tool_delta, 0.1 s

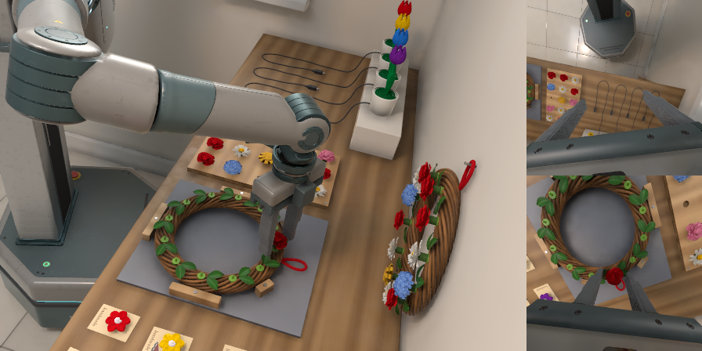R 107 672 607, 0 100 0, 71 0 70, 51. L 2 415 1187, 0 100 0, -8 0 100, 128. Camera 728, 8 65 76, 99 -12 0

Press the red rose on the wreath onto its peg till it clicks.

R500499479500500500500 L500500500500500500500
